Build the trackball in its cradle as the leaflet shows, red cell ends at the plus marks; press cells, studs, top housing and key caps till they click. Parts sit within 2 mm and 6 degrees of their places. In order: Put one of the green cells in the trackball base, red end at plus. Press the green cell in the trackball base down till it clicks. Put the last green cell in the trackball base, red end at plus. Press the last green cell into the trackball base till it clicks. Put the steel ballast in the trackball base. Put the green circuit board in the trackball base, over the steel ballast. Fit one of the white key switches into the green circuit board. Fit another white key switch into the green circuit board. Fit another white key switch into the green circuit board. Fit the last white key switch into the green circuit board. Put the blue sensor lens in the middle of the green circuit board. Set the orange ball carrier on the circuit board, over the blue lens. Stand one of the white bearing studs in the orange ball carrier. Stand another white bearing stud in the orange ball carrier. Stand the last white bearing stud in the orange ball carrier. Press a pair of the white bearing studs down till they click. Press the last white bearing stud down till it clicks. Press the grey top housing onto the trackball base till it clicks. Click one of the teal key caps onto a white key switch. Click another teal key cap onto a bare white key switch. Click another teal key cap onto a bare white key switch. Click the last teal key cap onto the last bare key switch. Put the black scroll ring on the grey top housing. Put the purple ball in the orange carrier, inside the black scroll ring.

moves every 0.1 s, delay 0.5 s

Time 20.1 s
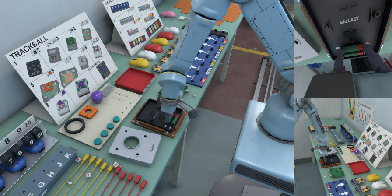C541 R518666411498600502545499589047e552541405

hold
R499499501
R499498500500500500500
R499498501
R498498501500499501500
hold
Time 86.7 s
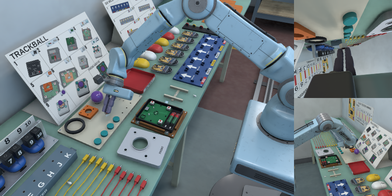C541 R465656413477566428596502471005e539571447

R515510503500491499500
R505506501
R500503500
R500502500
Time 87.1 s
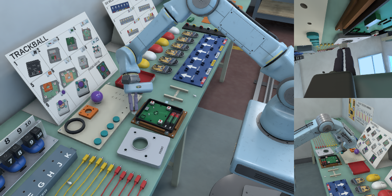C541 R489658417512566426598501517005e544570452

hold
hold
hold
R500502500500501500500
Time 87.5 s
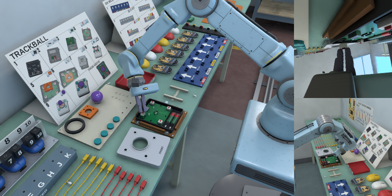C541 R495661417521565427596501529005e544572454

R499504500500504500500
R499505500
R500504500
R500503500
hold
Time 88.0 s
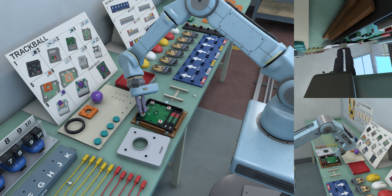C541 R494661417521565427596501529005e543572454

hold
R500500499
hold
hold
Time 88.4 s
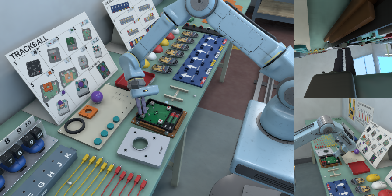C541 R494663417519565427597501525005e543573454

hold
R500500500500500500512
hold
hold
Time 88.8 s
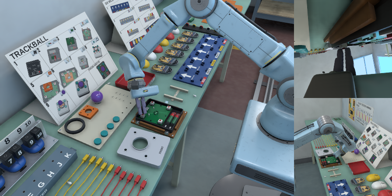C541 R494663417519565427597501525005e543573454

hold
hold
hold
hold
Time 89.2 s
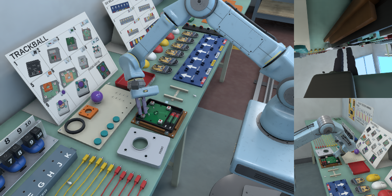C541 R494663417519565427597501525013e543573454

R499499500
R499495500
R500490500501501500500
R502486502503502500500
R505485506506504500503
R512490514513509499500e517469491
R520497522521514498500
R524502527525517498500
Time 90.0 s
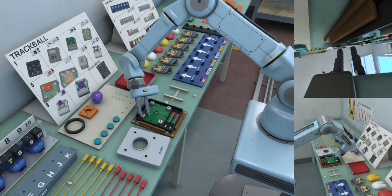C541 R494663417519565427597500525018e543573454

R524504527526517498500
R524504528527517498500
R525504528527518498500
R525507528527517498500
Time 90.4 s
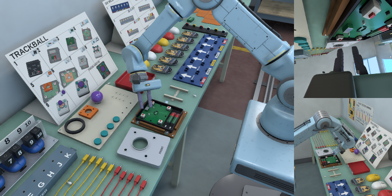C541 R496657420514573433598498518021e548563451

R523511526525516498500
R516514518518511499500
R508515510510506499500
R503512504
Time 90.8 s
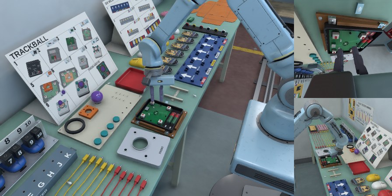C541 R507659432503593464599493490021e555547439

R501506501
R501503500
R500502500
hold
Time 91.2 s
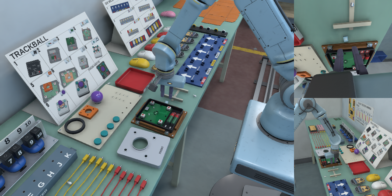C541 R516663443500600497594499466021e555542425

hold
R500506500
R500511500
R500512500
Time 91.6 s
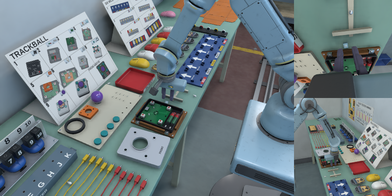C541 R518666444501600500593499464021e552544423

R500510500
R501506499
hold
hold
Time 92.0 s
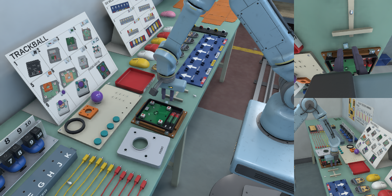C541 R517667444501600500594499465021e551545424

R501500500500500501488
hold
R500500500500500500500
R500500500500500499496
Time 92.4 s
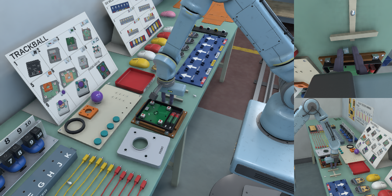C541 R518672444501600500593499465021e549547425

hold
R500500500
hold
hold
